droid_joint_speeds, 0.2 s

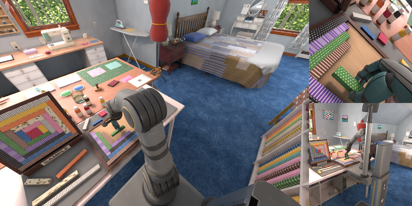R joints 21 12 13 120 -3 33 -2, 425 -41 66, -38 2 -93, 92 -7 -38, 18, tips 13 24 104, 20 55 105, 6 55 105. Torso joints 553. Base. Camera -4 99 670, 49 -52 -70, -73 -69 0

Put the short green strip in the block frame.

[0.03, 0.03, 0.05, 0.03, 0.04, 0.00, -0.24, 0.96, 0.000, 0.000, 0.000, 0.000, 0.000, 0.000, 0.000, 0.000, 0.000, 0.000, 0.000, 0.000, 0.00]
